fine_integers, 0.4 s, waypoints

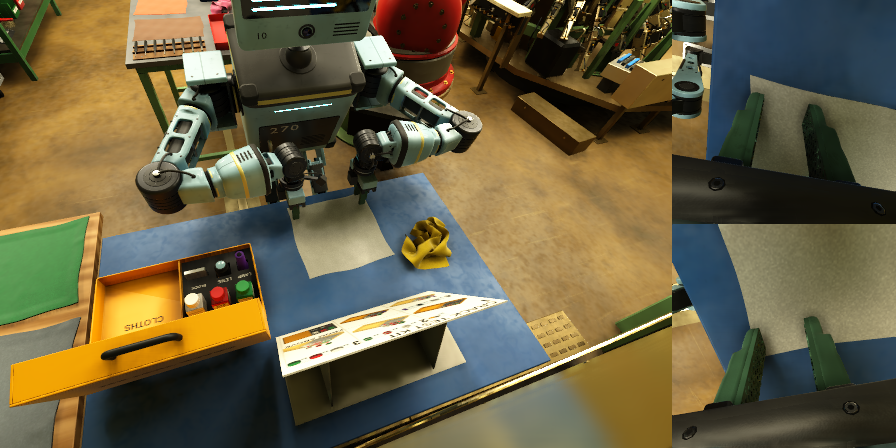R 344 -82 13, 0 1 -100, 100 1 0, 33. L 341 138 13, 0 1 -100, 100 1 0, 33. Base. Camera 991 -206 812, -56 23 -80, 31 95 6
34415,-8182,1327,-22078,-22335,-112,3272,34051,13848,1323,-22059,-22290,-92,3260,0,0,0

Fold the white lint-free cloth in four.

34905,-8233,1125,-22072,-22333,-96,2087,34520,13888,1121,-22052,-22287,-97,2069,0,-1,0
